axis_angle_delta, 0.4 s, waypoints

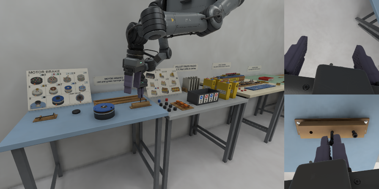R 262 -222 924, 0 0 -100, -96 30 0, 9. L 587 6 1095, 3 -12 -99, -94 -34 1, 82. Base. Camera 984 382 1238, -74 -60 -31, -63 78 0

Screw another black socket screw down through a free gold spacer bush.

right position: 3.0 -0.9 5.8; rotation: 0.03 0.02 1.00 6.7; gripper: 0.6
base: 0.0 0.0 0.0
